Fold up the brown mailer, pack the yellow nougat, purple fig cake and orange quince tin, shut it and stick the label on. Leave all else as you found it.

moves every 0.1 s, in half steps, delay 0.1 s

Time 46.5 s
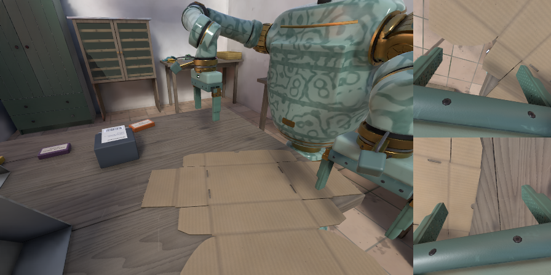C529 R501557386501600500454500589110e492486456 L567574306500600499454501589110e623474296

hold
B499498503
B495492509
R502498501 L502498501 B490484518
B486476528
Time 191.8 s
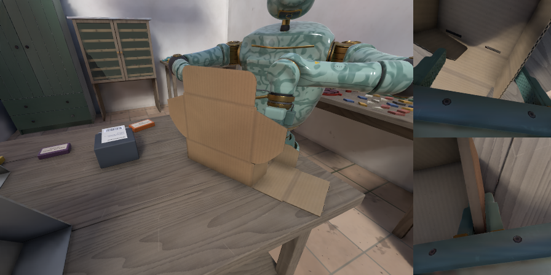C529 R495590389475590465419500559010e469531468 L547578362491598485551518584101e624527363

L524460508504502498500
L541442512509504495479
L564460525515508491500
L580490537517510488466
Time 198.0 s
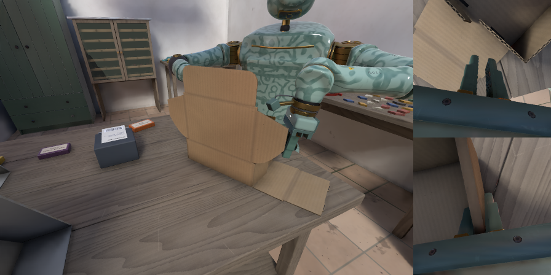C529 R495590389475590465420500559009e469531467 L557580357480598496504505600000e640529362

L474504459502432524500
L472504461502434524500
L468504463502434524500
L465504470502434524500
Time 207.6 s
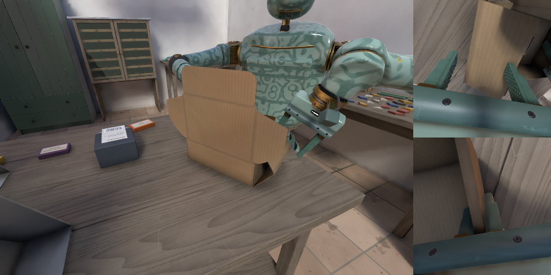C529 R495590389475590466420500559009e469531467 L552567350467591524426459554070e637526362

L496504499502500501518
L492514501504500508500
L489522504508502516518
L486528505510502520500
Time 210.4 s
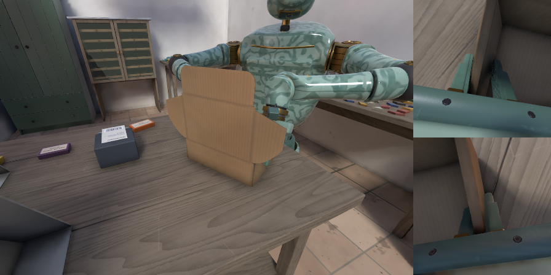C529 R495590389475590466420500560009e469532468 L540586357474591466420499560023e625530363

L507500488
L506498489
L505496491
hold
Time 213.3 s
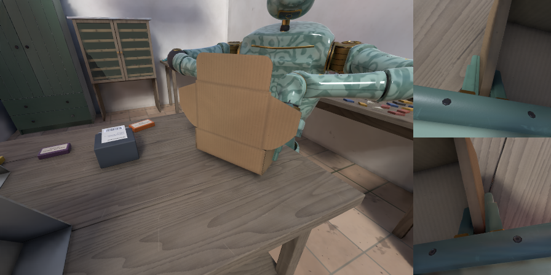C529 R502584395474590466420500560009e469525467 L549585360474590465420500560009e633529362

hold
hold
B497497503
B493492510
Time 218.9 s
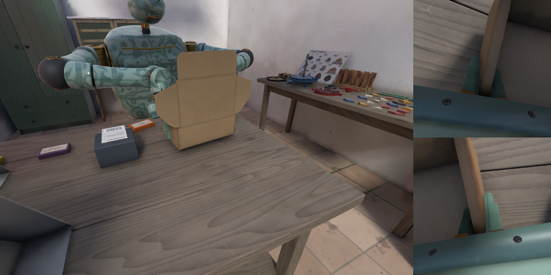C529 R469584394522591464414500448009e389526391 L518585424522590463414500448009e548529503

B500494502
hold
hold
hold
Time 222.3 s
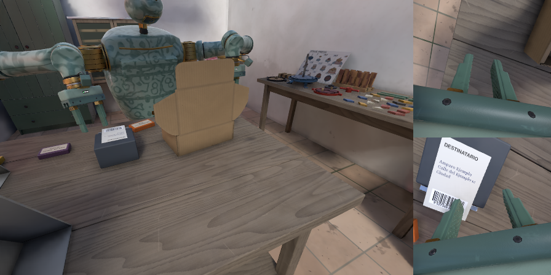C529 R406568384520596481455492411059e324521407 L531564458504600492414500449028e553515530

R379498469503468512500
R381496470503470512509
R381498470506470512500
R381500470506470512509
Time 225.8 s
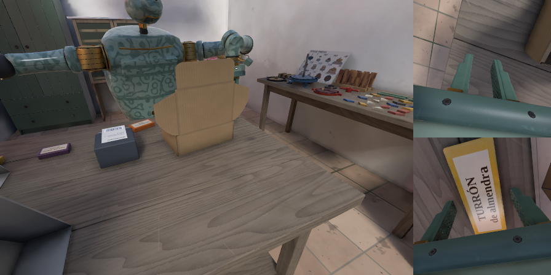C529 R313591364499600500535500406075e303525434 L531564458505600493414500448028e553514530

R502504501498500499495
hold
R499498502500500500494
hold
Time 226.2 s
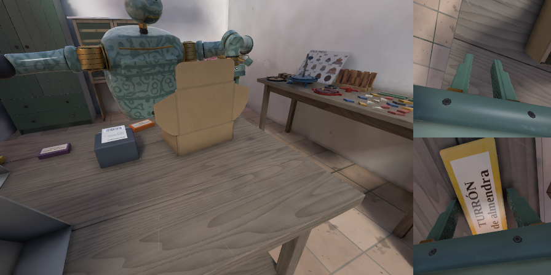C529 R313592364500600500535500406064e303525434 L531564458505600493414500448028e553514530

R500498500500500500494
hold
R500500500500500500494
hold
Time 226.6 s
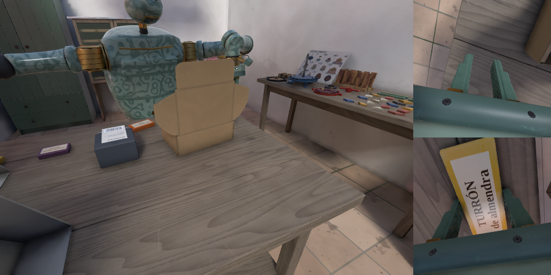C529 R313592364500600500535500406058e303525434 L531564458505600493414500448028e553514530

hold
hold
R500484500
R500466500
R500440500
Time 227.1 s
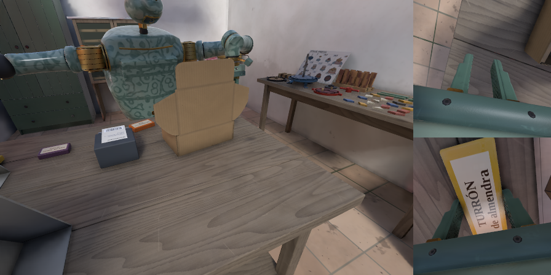C529 R313589363500600500535500406058e303525435 L531564458505600493414500448028e553514530

R503416502e498502503
R525402510
R549398515500498500500
R564400522500496500500
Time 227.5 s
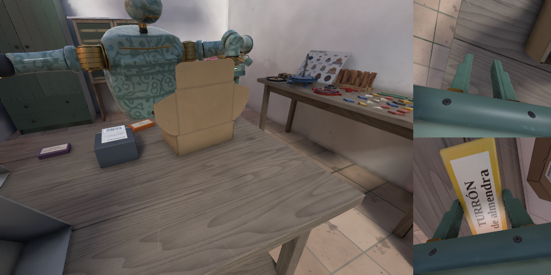C529 R318570365500600499535499406058e303523436 L531564458505600493414500448028e553514530

R573404524501496498500
R583420530501496498500
R598440534501496498500
R608464537503496500500
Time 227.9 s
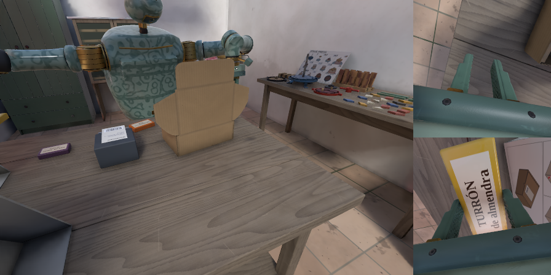C529 R336553372500600499538499408058e304519433 L531564458505600493414500448028e553514530

R613484540503496500500e517500465
R616494543501496498500
R616496543500496497500
R618498544501496498500
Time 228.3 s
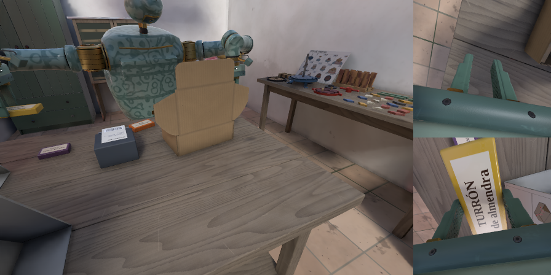C529 R359551380499600499541500409058e308519425 L531564458505600493414500448028e553514530

R619498542501496498500
R618498541501496498500
R618498544500496497500
R618498544500494497500
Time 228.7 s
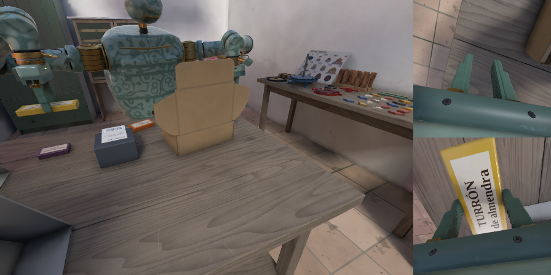C529 R384551389500600500543500410058e320520411 L531564458505600493414500448028e553514530

R618498544
R618498544501496498500e597484434
R616498543501496498500
R616496543501496498500
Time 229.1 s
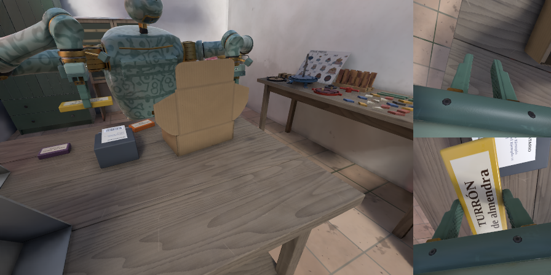C529 R409551397500600500546500411058e340518396 L531564458505600493414500448028e553514530

R618498544501496498500
R617498546498496499500
R618498544498496499500
R618498544500496497500e625496489
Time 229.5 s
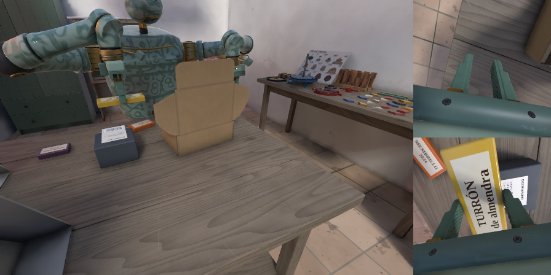C529 R433551406499600500549500413058e366514389 L531564458505600493414500448028e553514530

R618498544500496497500e625500499
R615500544500496497500e619498510
R615504544e619502520
R614516543500498497500
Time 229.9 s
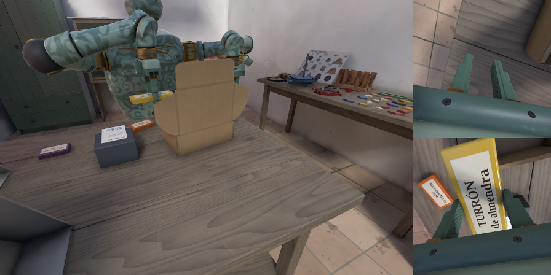C529 R458551415499600500551501414058e393514391 L531564458505600493414500448028e553514530

R612530542
R606546540500498497500
R594552538e586548542
R557536524
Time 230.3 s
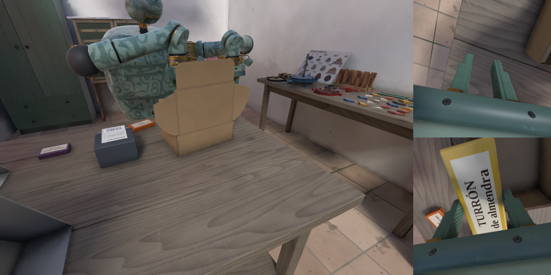C529 R480560423499600501552501415058e414521399 L531564458505600493414500448028e553514530

R520512510
hold
hold
R516516477
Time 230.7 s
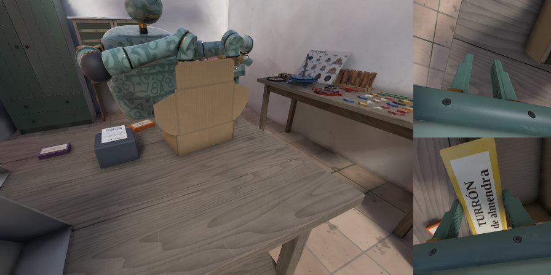C529 R483562424501600500552500414058e416523400 L531564458505600493414500448028e553514530

R530532452
R534542443
R533546445
R523556457
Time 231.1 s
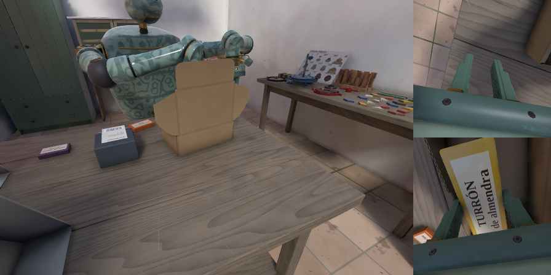C529 R490570413500600501552501414058e420530403 L531564458505600493414500448028e553514530

R514566473
R507576488e502560514
R502574497
R499556502
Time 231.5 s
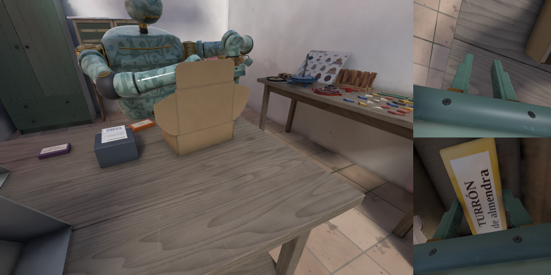C529 R492584409500600501552500414058e420538405 L531564458505600493414500448028e553514530

R499534502
R499518502
R499510502500500500514
hold
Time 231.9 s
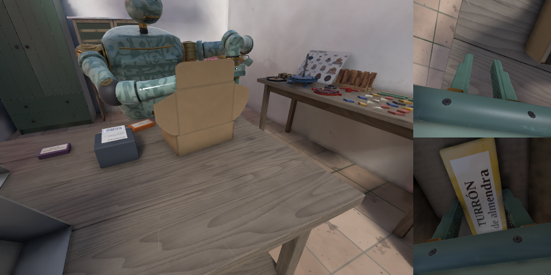C529 R492591409501600500552500414072e420545407 L531564458505600493414500448028e553514530

hold
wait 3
R500466500
R499434502
R498418503
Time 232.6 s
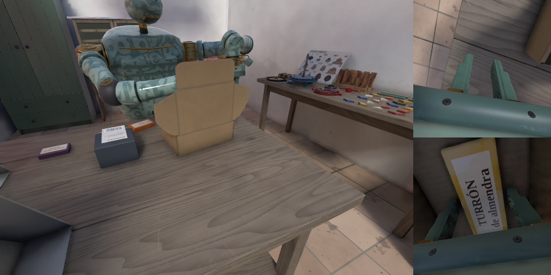C529 R492587409501600500552500414072e420541405 L531564458505600493414500448028e553514530

R494422508
R488426519
R476434524
R442458506
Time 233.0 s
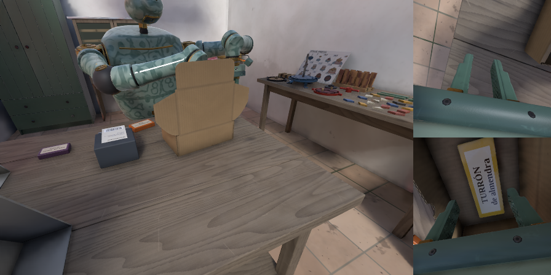C529 R490570412501600500552500414072e419529402 L531564458505600493414500448028e553514530

R407486483500502503500e419494452
R387498470502504501500e397506450
R384500470502504501503e392504456
R384500470e387500465
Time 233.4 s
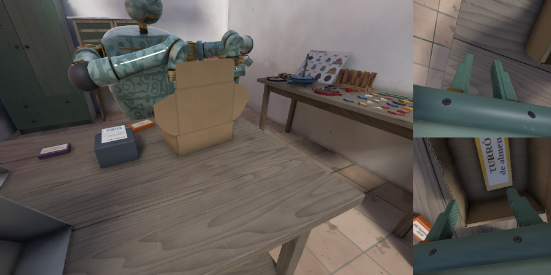C529 R470567408501600500550499414073e398529392 L531564458504600493414500449028e553514530

R385500471500502503500e390500475
R384500470
R384500470500502503504
R384500470503504502500
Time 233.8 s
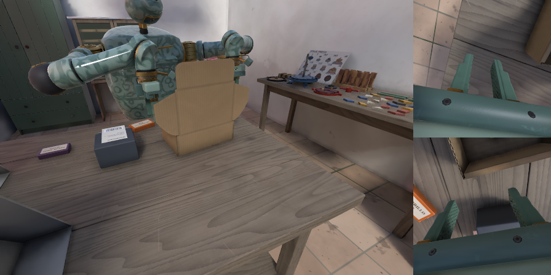C529 R449567403501600499549499413075e380529389 L531564458504600493414500448028e553514530

R387500470
R384500470500502503500
R384500470500504503505e386502532
R384500470e388502542
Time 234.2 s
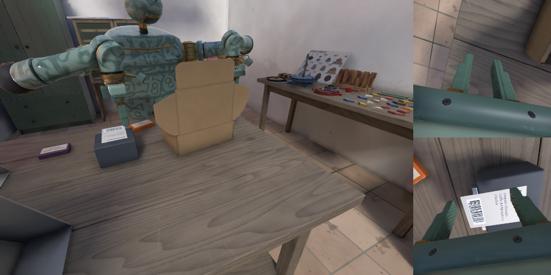C529 R422567396501600500547499412084e348529393 L531564458504600493414500449028e553514530

R384500470
R384500470500502503500
R384500470499504502500
R384500470500504500500
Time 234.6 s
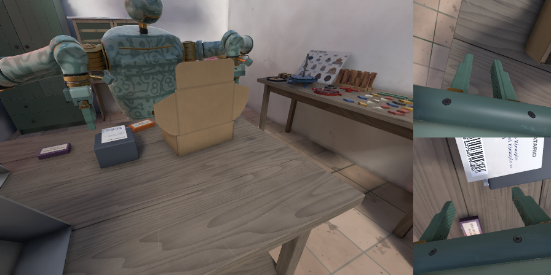C529 R398567389500600500545500411084e326526406 L531564458504600493414500448028e553514530

R384500470502504501500
R384498470
R387498470499502502500
R385498471499502502500
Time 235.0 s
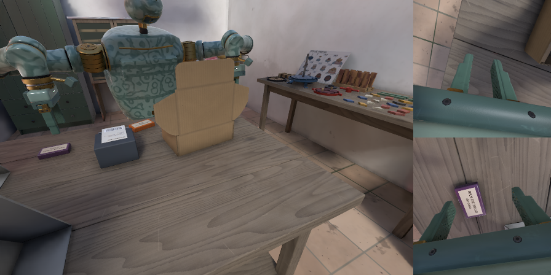C529 R373567383500600500543500410084e310519422 L531564458504600493414500448028e553514530

R393500475e466476560
R432500483e481492534
R477498494
hold
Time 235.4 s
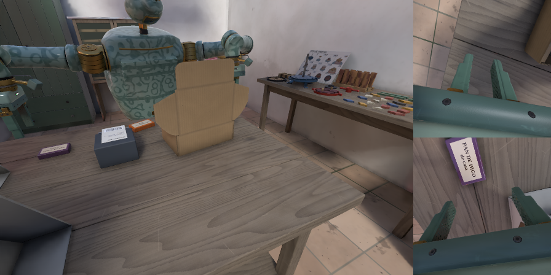C529 R356567378500600500543500410084e306516430 L531564458505600493414500448028e553514530

hold
R518524519500498500500
R533550536
R537562544500496500500
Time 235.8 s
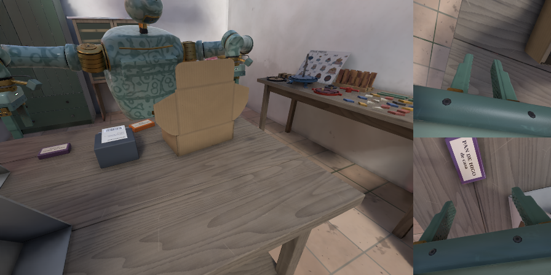C529 R358570381500600500543500410084e306516430 L531564458505600493414500448028e553514530

R534564542
R522572527
R510574513500500500494
R502558507
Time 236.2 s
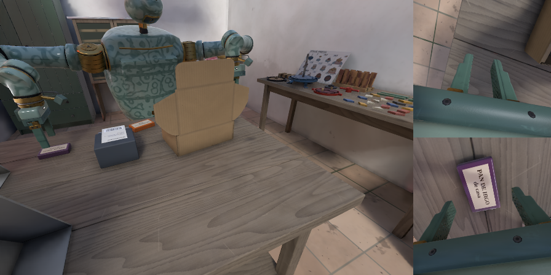C529 R364583387500600500545500411084e306517429 L531564458505600493414500448028e553514530

R500536503
R499516502500500500494
hold
R500498500500500500495
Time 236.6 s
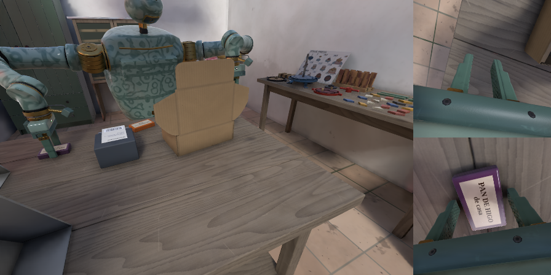C529 R364592388499600500545500411072e307518427 L531564458505600493414500448028e553514530

hold
R500498500500500500494
hold
R499500502498500499494
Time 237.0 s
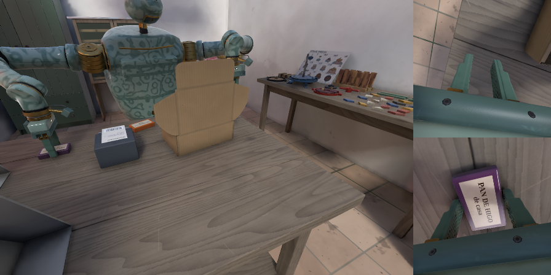C529 R364592388499600500545501411061e307518427 L531564458505600493414500448028e553514530

hold
R499500502500500500494
hold
hold
